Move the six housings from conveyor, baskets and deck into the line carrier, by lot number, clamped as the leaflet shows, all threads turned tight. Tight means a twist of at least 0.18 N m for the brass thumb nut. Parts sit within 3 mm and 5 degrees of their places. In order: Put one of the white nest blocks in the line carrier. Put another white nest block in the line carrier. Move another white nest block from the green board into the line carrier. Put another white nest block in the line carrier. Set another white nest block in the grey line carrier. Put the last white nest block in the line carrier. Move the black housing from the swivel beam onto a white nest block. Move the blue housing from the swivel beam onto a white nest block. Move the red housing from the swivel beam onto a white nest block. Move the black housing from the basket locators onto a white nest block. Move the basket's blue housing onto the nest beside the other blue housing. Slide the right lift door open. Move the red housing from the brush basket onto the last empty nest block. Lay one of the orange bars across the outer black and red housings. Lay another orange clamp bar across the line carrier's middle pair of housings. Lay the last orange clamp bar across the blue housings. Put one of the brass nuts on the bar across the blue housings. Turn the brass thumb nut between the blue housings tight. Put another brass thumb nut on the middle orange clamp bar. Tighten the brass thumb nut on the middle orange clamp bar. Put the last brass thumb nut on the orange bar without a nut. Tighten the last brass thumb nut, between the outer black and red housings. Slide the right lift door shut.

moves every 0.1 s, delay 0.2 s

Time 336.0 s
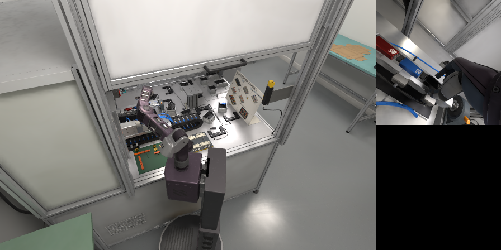C543 R420748573499600499464500593018t513517604i513561605m505536562r492534555l482533549e439699486

hold
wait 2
Rt500504500i500496500
hold
hold
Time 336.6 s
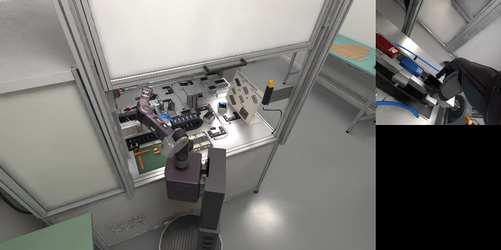C543 R420748573499600499464500593018t513518604i513561605m505536562r492534555l482533549e438699486

Rt500503500i500496500
Rt500503500i500496500
Ri500496500
Rt500503500i500501500
Ri500501500
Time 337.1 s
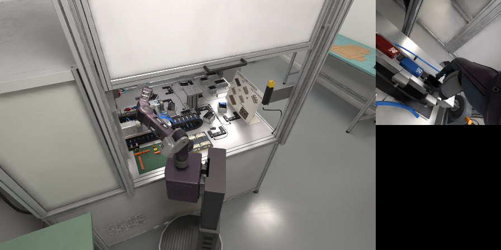C543 R420748573499600499464500593012t513522604i513558605m505536562r492534555l482533549e438699486

Rt500503501
Rt500499500i500498500
Rt500504499i500492499m500500499r500500499
Rt501510497i502486497m500500497r500500498l500500498
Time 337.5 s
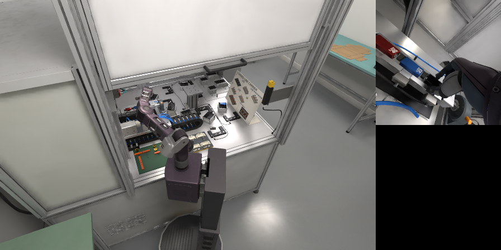C543 R420748573499600499464500593009t513525605i513558605m505536562r492534555l482533549e438699486

Rt501514496i502483495r500500497
Rm500500497
R501494498i502483495m500500497r500500498l500500498
R502484498r500500498
